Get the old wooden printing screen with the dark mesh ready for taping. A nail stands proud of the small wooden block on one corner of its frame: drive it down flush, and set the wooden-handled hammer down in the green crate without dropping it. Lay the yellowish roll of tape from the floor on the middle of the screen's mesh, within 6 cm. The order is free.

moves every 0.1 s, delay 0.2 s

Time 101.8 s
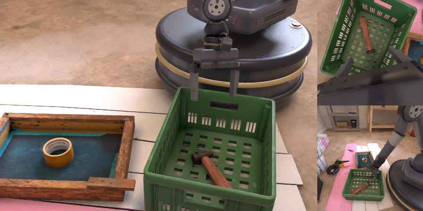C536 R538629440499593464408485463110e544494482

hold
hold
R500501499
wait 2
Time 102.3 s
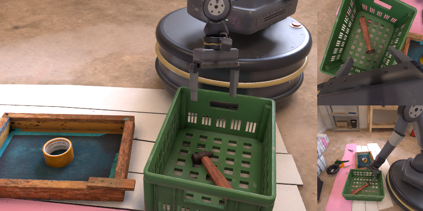C536 R538629439499593463408485463110e544494482

hold
hold
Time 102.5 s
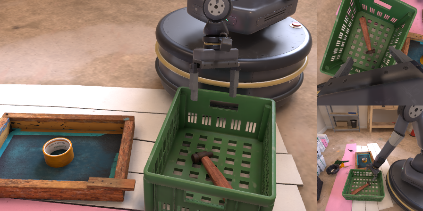C536 R538629439499593463408485463110e544494482

hold
hold
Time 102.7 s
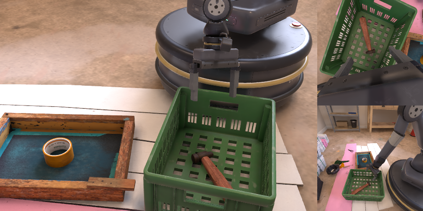C536 R538629439499593464408485463110e544494482

hold
hold
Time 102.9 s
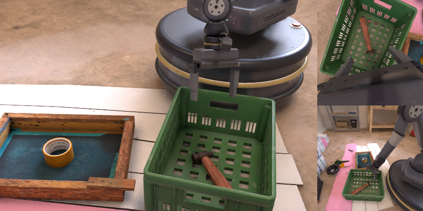C536 R538629439499593464408485463110e544494482

hold
hold
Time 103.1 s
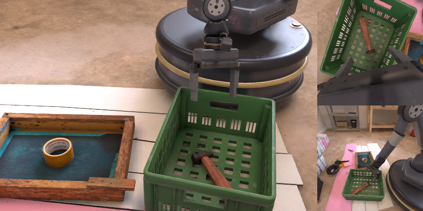C536 R538629439499593464408485463110e544494482

done
